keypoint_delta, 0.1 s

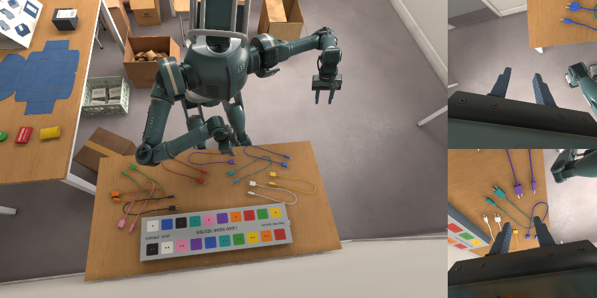R 73 880 394, 34 94 0, -2 1 100, 42. L 481 789 597, 24 93 -28, -93 31 20, 42. Base. Camera 1045, 4 91 41, 100 -4 0

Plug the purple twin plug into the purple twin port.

R499522499500500500500500500
